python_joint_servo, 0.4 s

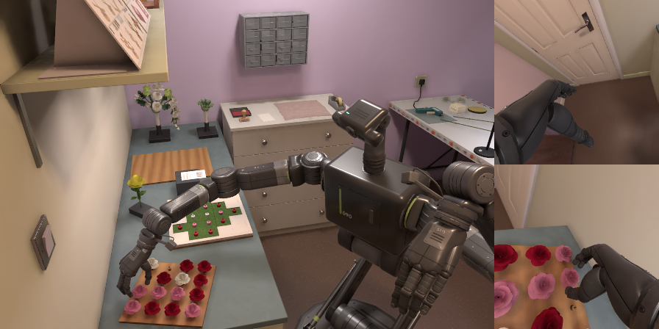R joints 86 45 -74 55 73 -51 7, 713 -392 56, 3 0 -100, 100 6 3, 49, tips 15 15 125, 23 79 126, 7 79 126, -10 40 66, -21 39 59. L joints 116 57 -47 99 82 -116 36, 454 330 420, 0 0 -100, -100 0 0, 96, tips 15 12 123, 21 -106 124, 4 -106 125, -13 -107 122, -28 -104 102. Torso joints 178. Base. Camera 1027 518 973, -58 -66 -48, -75 67 -3
right.servo_j([1.501, 0.778, -1.284, 0.955, 1.281, -0.891, 0.126])
right.gripper.move(0.049)
right.move_thumb(0.015, 0.015, 0.125)
right.move_index(0.023, 0.079, 0.126)
right.move_middle(0.007, 0.079, 0.126)
right.move_ring(-0.010, 0.040, 0.066)
right.move_little(-0.021, 0.039, 0.059)
left.servo_j([2.019, 0.997, -0.828, 1.734, 1.428, -2.019, 0.630])
left.gripper.move(0.096)
left.move_thumb(0.015, 0.012, 0.123)
left.move_index(0.021, -0.106, 0.124)
left.move_middle(0.004, -0.106, 0.125)
left.move_ring(-0.013, -0.107, 0.122)
left.move_little(-0.028, -0.104, 0.102)
torso.move(0.178)
base.move(0.000, 0.000, 0.000)

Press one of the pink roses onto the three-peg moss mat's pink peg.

right.servo_j([1.485, 0.774, -1.282, 0.948, 1.280, -0.875, 0.122])
right.gripper.move(0.035)
right.move_thumb(0.015, 0.019, 0.125)
right.move_index(0.023, 0.069, 0.126)
right.move_middle(0.007, 0.072, 0.126)
right.move_ring(-0.010, 0.040, 0.065)
